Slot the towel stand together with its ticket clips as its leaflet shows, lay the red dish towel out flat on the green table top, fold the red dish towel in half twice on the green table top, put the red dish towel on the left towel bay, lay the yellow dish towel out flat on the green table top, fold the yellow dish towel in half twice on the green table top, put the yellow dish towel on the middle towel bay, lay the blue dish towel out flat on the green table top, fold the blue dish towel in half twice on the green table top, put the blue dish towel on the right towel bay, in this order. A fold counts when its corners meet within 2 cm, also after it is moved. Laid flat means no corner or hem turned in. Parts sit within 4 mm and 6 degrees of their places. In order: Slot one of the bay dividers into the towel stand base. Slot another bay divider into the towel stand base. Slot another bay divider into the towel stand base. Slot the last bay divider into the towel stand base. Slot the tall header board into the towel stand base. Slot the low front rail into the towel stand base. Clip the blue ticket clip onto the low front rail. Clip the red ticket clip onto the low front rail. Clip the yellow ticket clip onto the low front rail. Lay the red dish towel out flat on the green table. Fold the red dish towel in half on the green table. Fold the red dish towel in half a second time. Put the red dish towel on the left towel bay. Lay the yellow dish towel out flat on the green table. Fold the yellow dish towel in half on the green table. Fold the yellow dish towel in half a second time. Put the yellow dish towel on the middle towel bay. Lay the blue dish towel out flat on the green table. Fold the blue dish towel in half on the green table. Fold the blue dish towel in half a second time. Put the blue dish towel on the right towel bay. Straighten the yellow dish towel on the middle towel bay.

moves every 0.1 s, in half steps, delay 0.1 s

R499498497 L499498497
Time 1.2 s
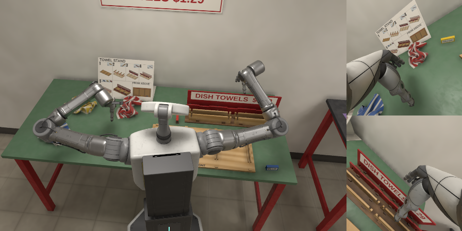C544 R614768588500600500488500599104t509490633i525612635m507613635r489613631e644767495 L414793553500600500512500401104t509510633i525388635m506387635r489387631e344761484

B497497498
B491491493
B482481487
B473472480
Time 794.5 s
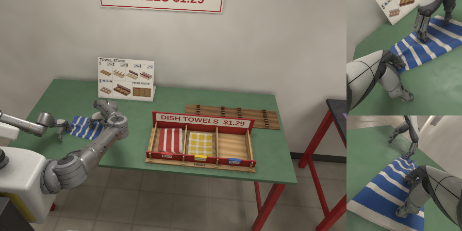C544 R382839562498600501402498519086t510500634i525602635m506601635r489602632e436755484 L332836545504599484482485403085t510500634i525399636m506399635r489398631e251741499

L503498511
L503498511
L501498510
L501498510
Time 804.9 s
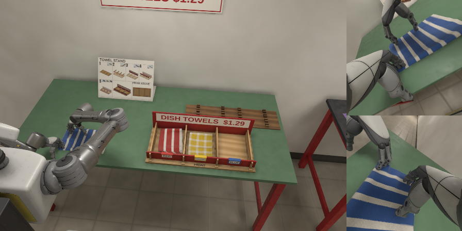C544 R351832545507600497405508532086t510500634i525602635m506602635r489602632e433745488 L330837509505599488490488401085t510500634i525399636m506398634r489398631e241754491

R470504513500504500500
R478508510
R485510510
R490512506
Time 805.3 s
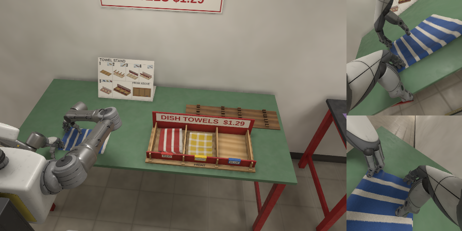C544 R344833548508600496407509535086t510500634i525602635m506602635r489602632e425746490 L330837509505599488490488401085t510500634i525399636m506398634r489398631e241754491

R494510503
R499508502
R501508498
R501508498
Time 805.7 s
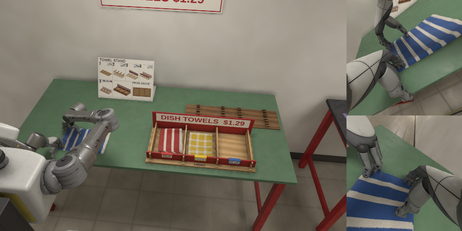C544 R342836550508600496407509535086t510500634i525602635m506602635r489602632e422749490 L330837509505599488490488401085t510500634i525399636m506398634r489398631e241754491

R501508498
hold
R502502497
hold
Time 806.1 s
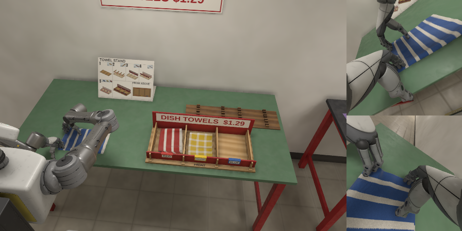C544 R342837550508600496407509535086t510500634i525602635m506602635r489602632e421750490 L330837509505599488490488401085t510500634i525399636m506398634r489398631e241754491

R501500498
hold
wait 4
R503500499
hold
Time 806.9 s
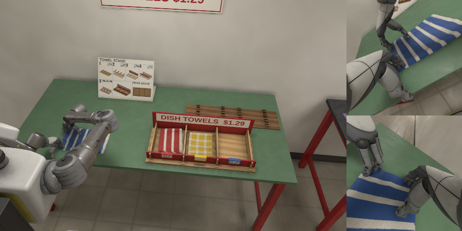C544 R342838550508600497407509535086t510500634i525602635m506602635r489602632e421750490 L330837509505599488490488401085t510500634i525399636m506398634r489398631e241754491

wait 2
R503500499
R503500502
R502500504
R502500504
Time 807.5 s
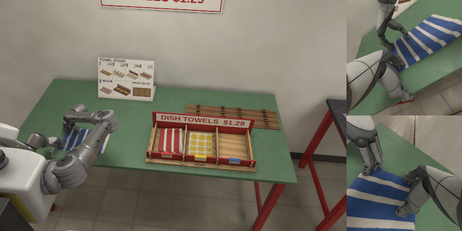C544 R343838550508600497407508535086t510500634i525602635m507602635r489602632e421750490 L330837509505599488490488401085t510500634i525399636m506398634r489398631e241754491

R502500504
R502500504
R502500504
R504500505
